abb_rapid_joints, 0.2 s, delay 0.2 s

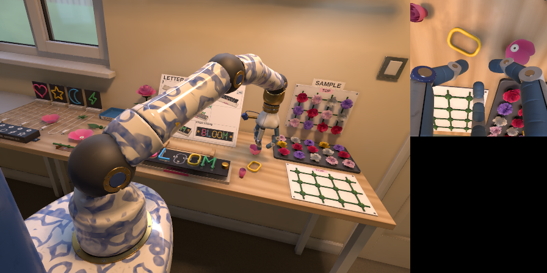R joints 33 61 4 48 -4 70 -6, 597 -330 99, 0 0 -100, 92 -40 0, 33, tips 0 -25 146, 22 12 146, -21 12 146. Torso joints 515. Base. Camera -229 -226 550, 87 14 -48, 20 -98 8
MoveAbsJ [33.3,61.4,4.5,48.2,-4.4,70.5,-6.0], vmax, fine, tool0;
g_MoveTo 33.4;
Set_thumb [0.0,-24.7,146.1];
Set_index [21.6,12.4,146.2];
Set_middle [-21.3,12.2,146.3];
Set_torso [515.3];
Set_base [0.0,0.0,0.0];

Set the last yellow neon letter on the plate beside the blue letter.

MoveAbsJ [33.4,62.8,4.5,48.2,-4.3,69.0,-6.1], vmax, fine, tool0;
g_MoveTo 33.7;
Set_thumb [0.0,-24.1,146.1];
Set_index [21.6,12.2,146.1];
Set_middle [-21.3,12.0,146.2];
